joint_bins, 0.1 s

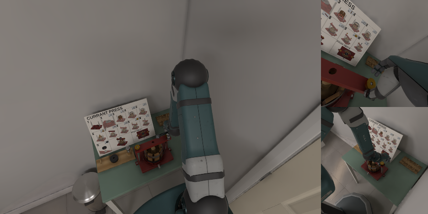R joints 15 45 129 -31 0, 504 -104 202, 0 0 -100, 97 -26 0, 50, tips 13 13 125, 24 78 126, 6 77 125. Torso joints 842. Base. Camera 14 143 1014, 64 -26 -72, -38 -93 0

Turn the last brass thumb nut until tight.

128 128 128 128 128 126 128 129 128 128 128 128 128 128 128 128 128 128 128
